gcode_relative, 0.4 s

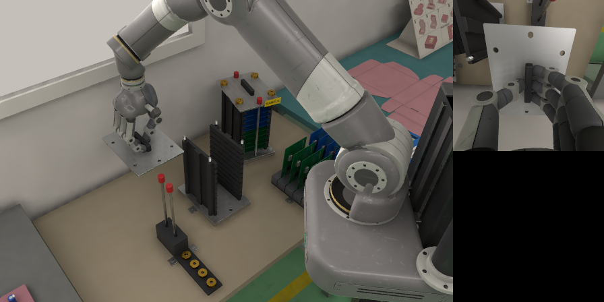R 605 -287 1044, 1 0 -100, 69 73 1, 8, tips 0 -17 175, 30 15 178, 0 15 178, -30 15 178. Base. Camera 265 623 1826, 8 -75 -66, -99 -12 1

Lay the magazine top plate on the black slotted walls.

G91 G1 X-90.3 Y-36.9 Z36.6 A0.0 B-0.2 C0.0 S0.1
